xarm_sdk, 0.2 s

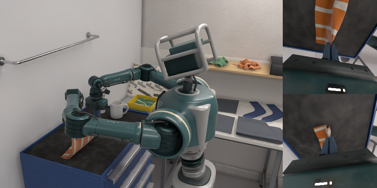R 524 -100 268, 0 0 -100, -100 0 0, 2. L 524 94 267, -1 0 -100, -100 0 1, 2. Base. Camera -203 1090 973, 34 -86 -37, -93 -38 2
right.set_servo_cartesian([523.7, -100.3, 267.6, 179.8, 0.1, -90.1])
right.set_gripper_position(19)
left.set_servo_cartesian([524.0, 94.3, 267.3, 179.5, 0.1, -90.1])
left.set_gripper_position(19)
base.move(0.0, 0.0, 0.0)

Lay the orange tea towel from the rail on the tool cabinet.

right.set_servo_cartesian([508.6, -100.5, 254.6, 179.6, 0.1, -90.1])
right.set_gripper_position(41)
left.set_servo_cartesian([509.0, 95.1, 255.3, 179.4, 0.1, -90.1])
left.set_gripper_position(41)
